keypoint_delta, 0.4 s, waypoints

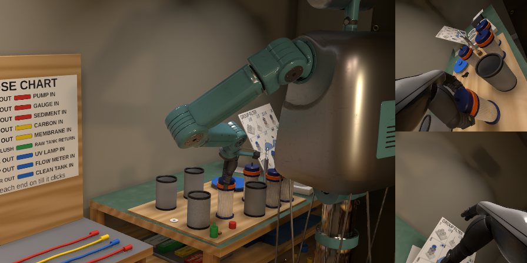R 414 320 2053, -45 77 45, -54 -64 54, 96, tips 15 -12 123, 22 106 124, 4 106 125. L 116 529 1667, -12 99 5, -4 5 -100, 54, tips 12 -9 124, 25 -79 125, 6 -79 124. Base. Camera 658, 1 21 98, 100 -3 0

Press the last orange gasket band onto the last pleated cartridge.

R496501500502501496501503498t500505501i502492501m502494500 L499507499502498510500502481t507454487i497522495m500519495 B500500500
